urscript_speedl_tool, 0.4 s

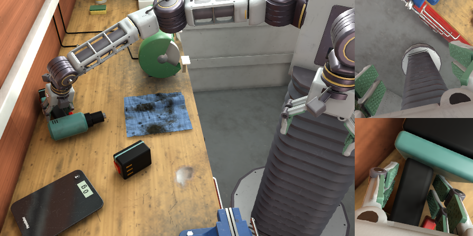R -447 770 878, -37 91 20, 80 20 57, 62. L 290 478 464, 0 100 0, -87 0 49, 112. Camera 807, 0 67 74, 100 0 0

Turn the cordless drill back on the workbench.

speedl(in_tool([0.002, 0.017, -0.143, 0.02, 0.01, 0.01]), a=5) # right
rq_move(113) # right
speedl(in_tool([0.000, 0.000, 0.000, 0.00, 0.00, 0.00]), a=5) # left
rq_move(0) # left
